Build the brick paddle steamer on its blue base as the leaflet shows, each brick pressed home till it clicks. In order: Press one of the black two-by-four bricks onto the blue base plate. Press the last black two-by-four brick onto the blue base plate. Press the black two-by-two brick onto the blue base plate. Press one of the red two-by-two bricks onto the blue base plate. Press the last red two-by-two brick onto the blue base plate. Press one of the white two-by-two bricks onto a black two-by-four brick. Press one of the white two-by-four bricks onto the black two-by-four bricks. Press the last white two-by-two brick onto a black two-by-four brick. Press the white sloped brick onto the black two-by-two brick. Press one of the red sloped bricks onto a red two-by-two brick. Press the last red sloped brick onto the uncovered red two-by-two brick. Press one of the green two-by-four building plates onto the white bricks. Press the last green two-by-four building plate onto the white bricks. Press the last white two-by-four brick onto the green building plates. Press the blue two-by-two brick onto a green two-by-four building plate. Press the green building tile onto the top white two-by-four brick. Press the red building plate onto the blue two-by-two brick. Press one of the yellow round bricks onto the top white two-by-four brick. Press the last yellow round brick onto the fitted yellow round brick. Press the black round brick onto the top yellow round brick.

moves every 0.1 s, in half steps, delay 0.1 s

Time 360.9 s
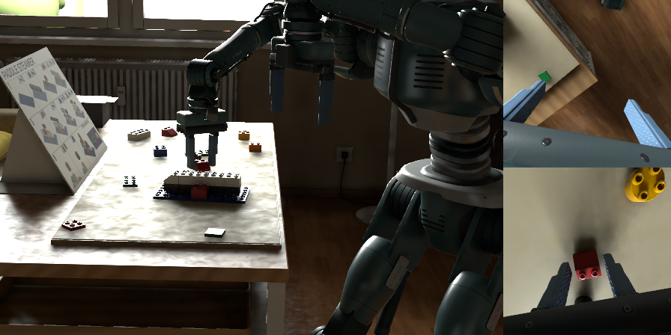C514 R477625728500600500415500447045e520544785 L524568601499600500561501421110e587531564

R500500500500500500460
R500500500500500500466
hold
hold
R500490500
R500472500
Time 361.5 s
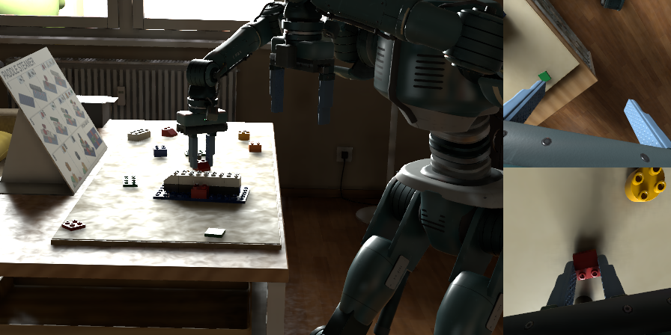C514 R477625728500600500415500447030e520544785 L524568601499600500561501421110e587531564

R500460500
R500458500
R500470500
R500486500
R500496500
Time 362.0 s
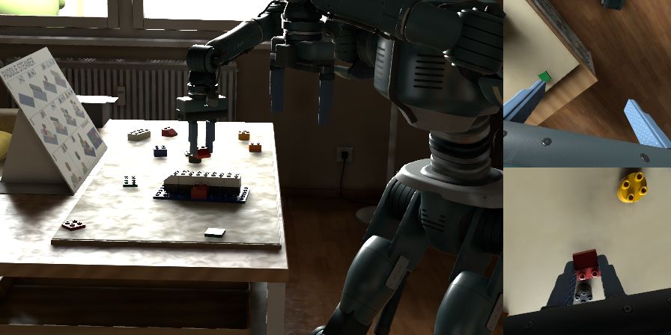C514 R477616728500600500415499447030e522543786 L524568601499600500561501421110e587531564

hold
hold
R500496482500504500500
R501492460500510500500
R501488433500520500500
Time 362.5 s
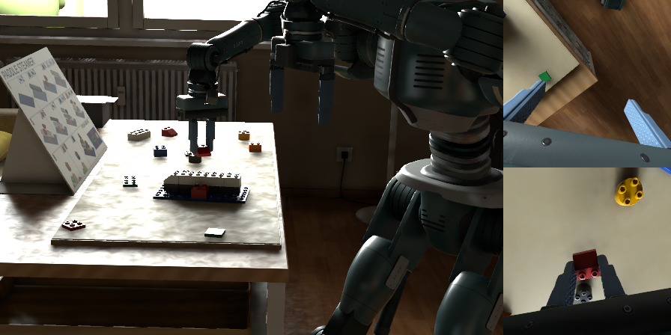C514 R477615726500600500414500449030e521544786 L524568601499600500561501421110e587531564

R502484413500526500500
R504480403500532500500
R505478399500534500500e428512440
R505478396500536500500e427506428
R505480396498536499500e431500421
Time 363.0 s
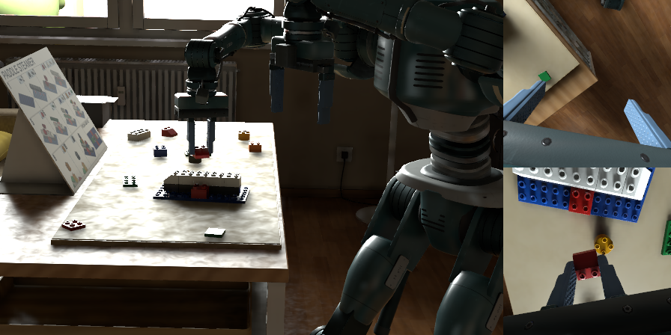C514 R478610702500600500404500473030e505547774 L524568601499600500561501421110e587531564

R505480396498536499500
R504482398498534499500
R505490401500532500500
R503502409500528500500
R503516438500518500500
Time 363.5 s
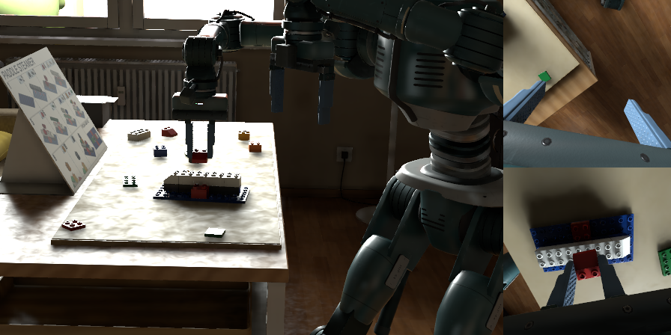C514 R479606675501600501400500504030e490548751 L524568601499600500561501421110e587531564

R502526470498508499500
R500520491
hold
R500502500499500502500
hold
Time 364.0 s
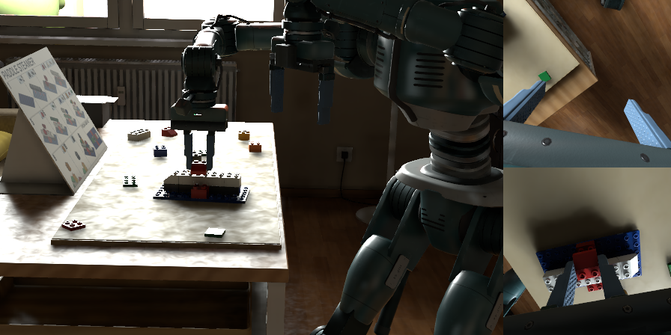C514 R479610669501600500401501510030e486550743 L524568601499600500561501421110e587531564

hold
R501514503501502498500
R503528504503502499500
R501536503
R500532500
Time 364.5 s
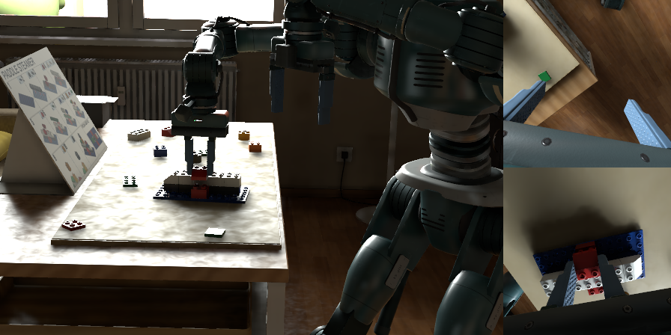C514 R480614669501600501401501511030e486551743 L524568601499600500561501421110e587531564

R500520500
R500510500
hold
hold
R501504503
R500502504
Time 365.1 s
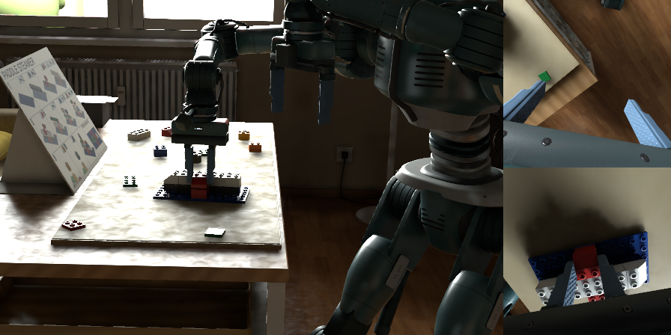C514 R479617669500600501401500511030e486553743 L524568601499600500561501421110e587531564

R502502505
hold
R502504501
R500506500
R500512500
R500520500
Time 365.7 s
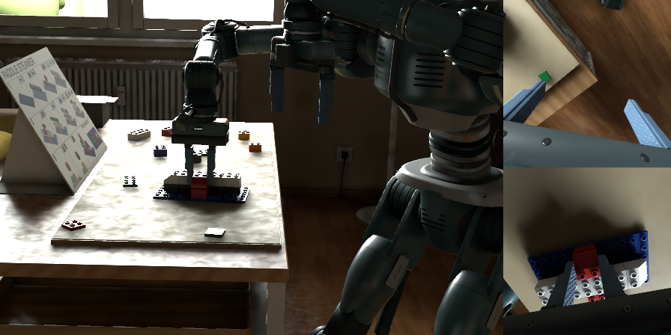C514 R480618670500600501401500511030e487553743 L524568601499600500561501421110e587531564

R501522498496502500500
R501522498
R500522500499500502500
R500522500505500503500
R500522500504500497500
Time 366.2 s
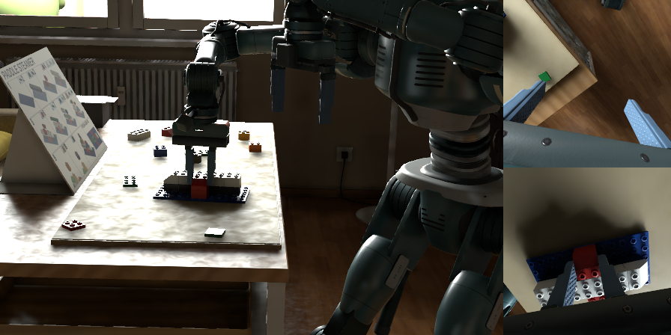C514 R480618670499600500401499511030e487553744 L525568601499600500561501421110e587531564

R502522501502500492500
R502522501500500496500
R500520500500500500500
R500512500
R500502500
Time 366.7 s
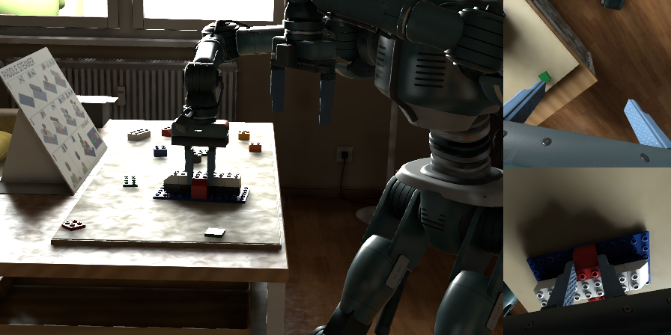C514 R480618670501600501401501511030e487553743 L525568601499600500561501421110e587531564

hold
R500500500
hold
hold
R500500500500500500515
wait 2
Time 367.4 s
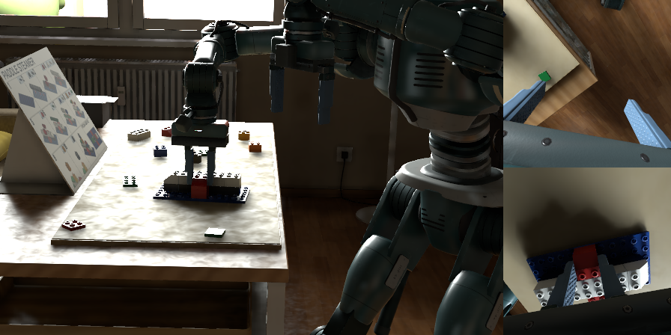C514 R480618670501600501401501511030e487553743 L524568601499600500561501421110e587531564

hold
hold
hold
R500490500
R500474500
R500462500
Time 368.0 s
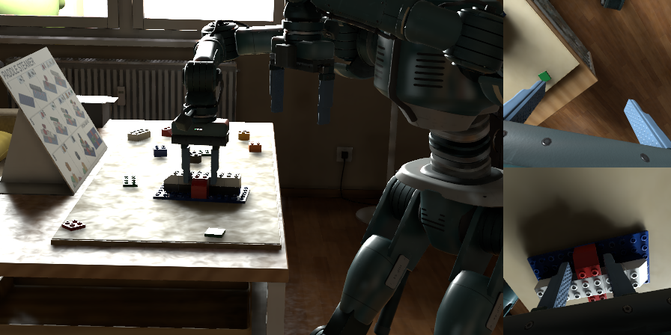C514 R480617670501600501401501511045e487553744 L524568601499600500561501421110e587531564

R500460500
R500468500
hold
hold
hold
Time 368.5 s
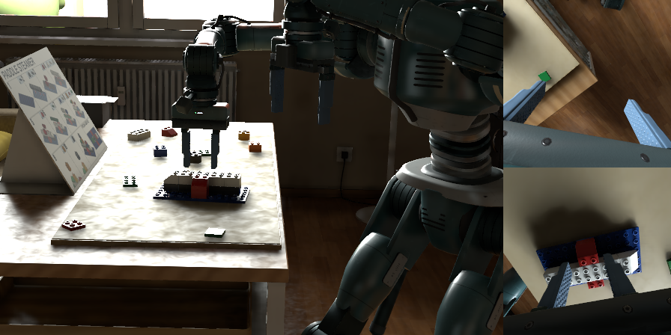C514 R480610670501600501401501511045e487550744 L524568601499600500561501421110e587531564

hold
B499499500
B496495500
R500500500 B491487500
B486479500
B482473500
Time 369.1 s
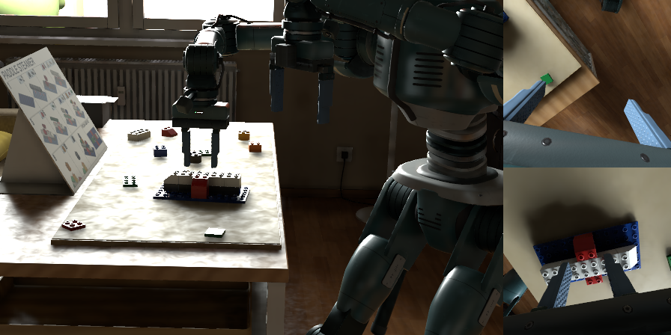C514 R480610674501600501401500511045e486550747 L524568605499600501561501421110e587531566

B482472500
B484475500
B488483500
B494492500
hold
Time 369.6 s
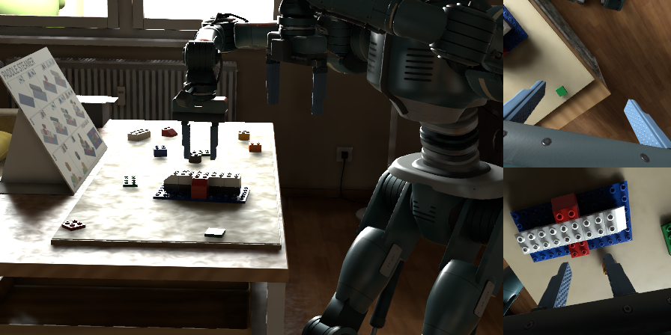C514 R478610689501600501401501511045e485550762 L523568621499600500561501421110e586531582

hold
hold
hold
hold
hold
R495502518500506500500
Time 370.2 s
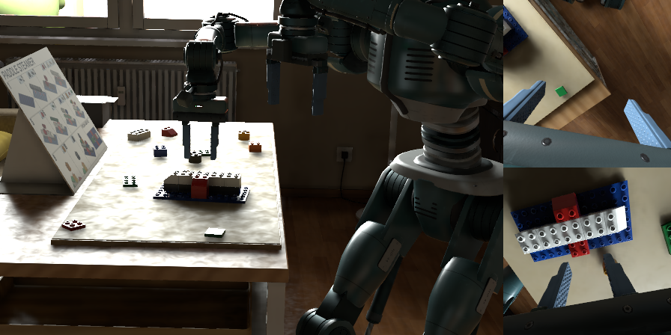C514 R478610689501600501401501511045e485550763 L523568620499600500561501421110e586531582

R492502541500516500500
R484504569500526500500
R480504586500534500500
R479504597500540500500
R478506603500544500500
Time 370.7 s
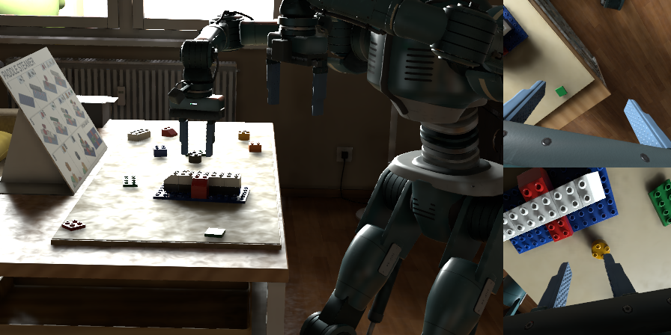C514 R475610702501600501404500528045e491550774 L523568620499600500561501421110e586531582

R477506605500546500500
R477506605500548500500
R477506605500550500500
R477506605500550500500
R477506605500552500500
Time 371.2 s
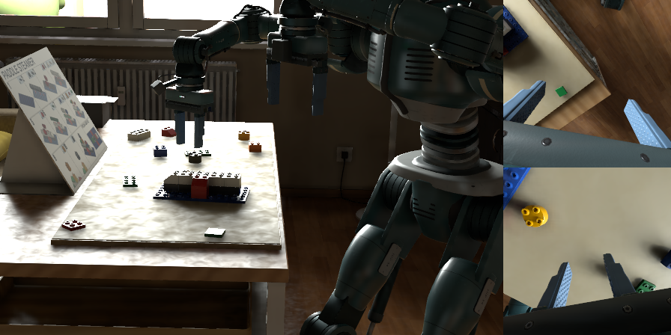C514 R469612729501600500425501566045e506547794 L523568620499600500561501421110e586531582

R479506604500552500500
R477506605502552501500
R477506605502552501500e545494530
R478506603500550500500e540498523
R477504605500550500500e534496518
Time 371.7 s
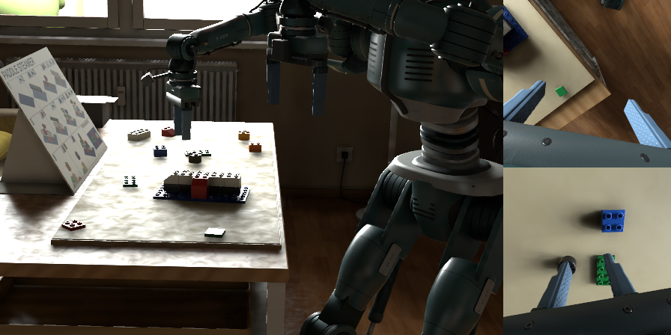C514 R463613757501600500464500593045e519543804 L523568620499600500561501421110e586531582

R477506605500550500500e527496514
R477506605502550501500
R477506605502550501500
R478506606500550500500
R478504603500546500500
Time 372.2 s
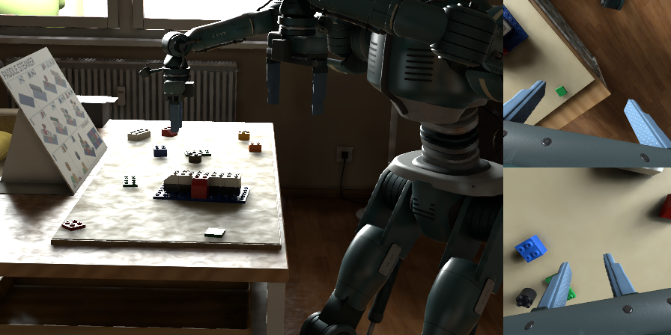C514 R457615785500600500510500599045e526542807 L523568620499600500561501421110e586531582

R478506603502544501500
R478506599502542501500
R479504593502538501500e480510492
R484504573502528501500e484512492
R488502548502518501500
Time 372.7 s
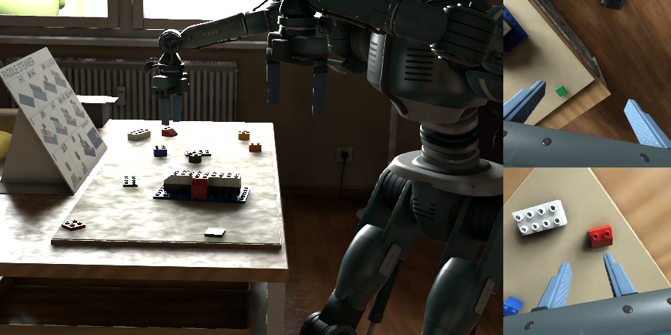C514 R451616812500600500549500587045e523543806 L523568620499600500561501421110e586531582

R494500524
R499500506500502500500
hold
hold
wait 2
R498500499
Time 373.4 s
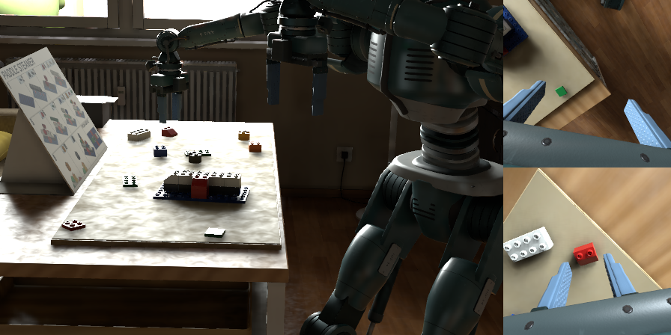C514 R449617818500600500556500583045e521544805 L523568620499600500561501421110e586531582

R499500497
hold
hold
hold
R500514500500490500500
R503528499500480500500
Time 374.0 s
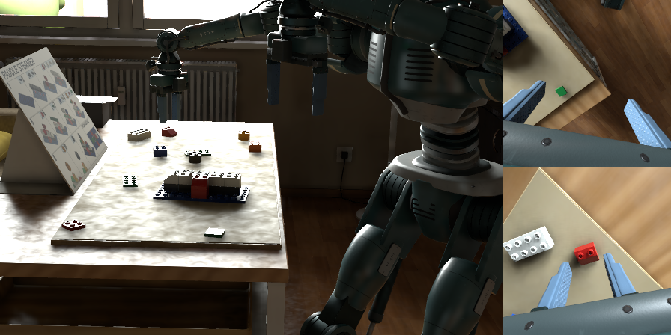C514 R449617818500600500555500583045e521544805 L523568620499600500561501421110e586531582

R503536499500484500500
R501536498
R500524500
hold
hold
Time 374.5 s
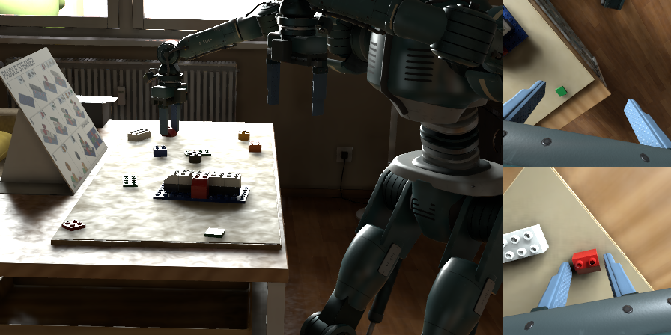C514 R450625818500600500547500588045e519545804 L523568620499600500561501421110e586531582

hold
R500500500500500500460
R500500500500500500460
R500500500500500500460
R500500500500500500465
hold
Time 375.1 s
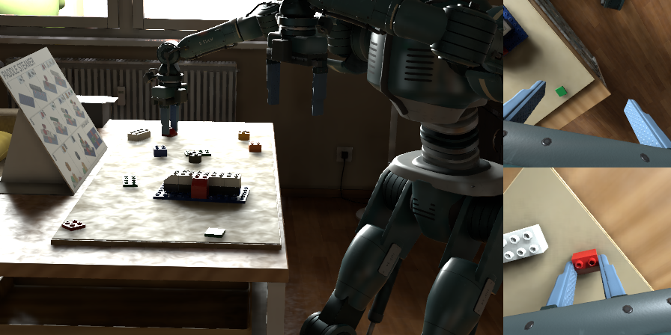C514 R450624818500600500547500588030e519545804 L523568620499600500561501421110e586531582

hold
R500490500
R500474500
R500460500
R500458500
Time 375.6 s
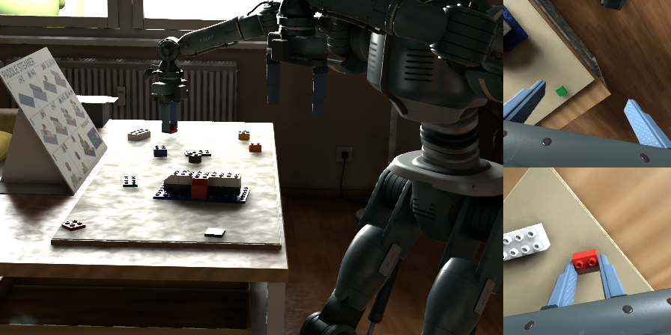C514 R450621818500600500547500588030e520544805 L523568620499600500561501421110e586531582

R500468500
hold
hold
R500500500
hold
R504500488500496500500
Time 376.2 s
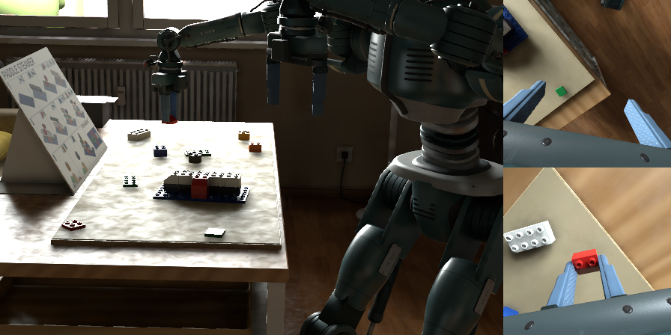C514 R450616818500600500547500588030e522543805 L523568620499600500561501421110e586531582

R507498470500490500500
R513496446500480500500
R518494422500472500500e523500512
R521494407500466500500
R521494403498462499500
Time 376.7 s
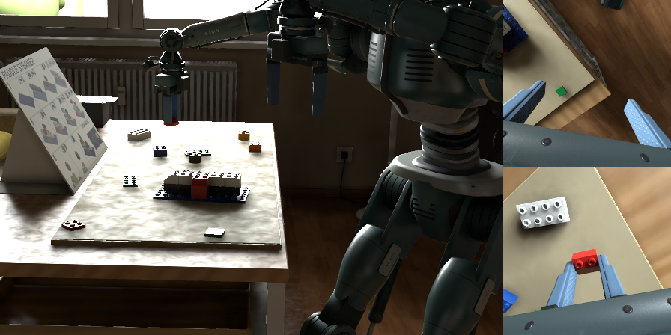C514 R452615807500600500535500594030e525543807 L523568620499600500561501421110e586531582

R522496406498462499500
R521494407498462499500
R522494410500460500500
R521494412500460500500
R520496414498462499500e485508494
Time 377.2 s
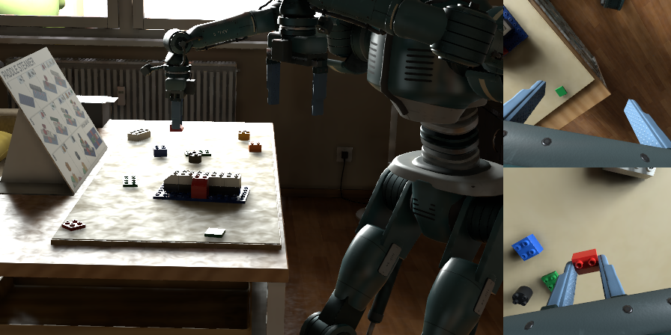C514 R458613782500600500500500600030e527542808 L523568620499600500561501421110e586531583

R519494415498462499500e481514492
R518494414500462500500
R519496415500462500500
R519496415498462499500
R519494415498462499500
